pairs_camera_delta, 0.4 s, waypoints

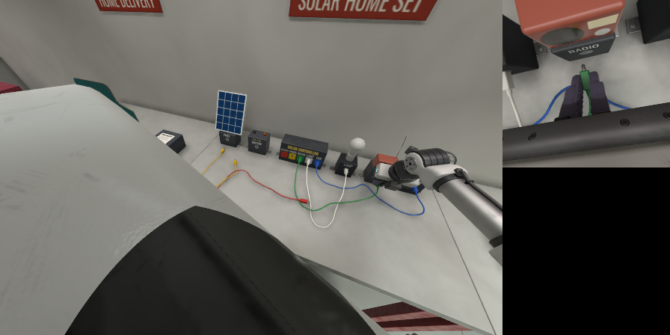R 487 58 639, 17 32 93, 93 27 -26, 11. Base. Camera 547, 0 -70 -71

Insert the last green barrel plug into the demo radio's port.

position x=+9 y=-4 z=+4 rotation rx=-0.2 ry=+0.0 rz=+0.4 grip=-11 | base forward=+0 left=+0 turn_left=+0.0
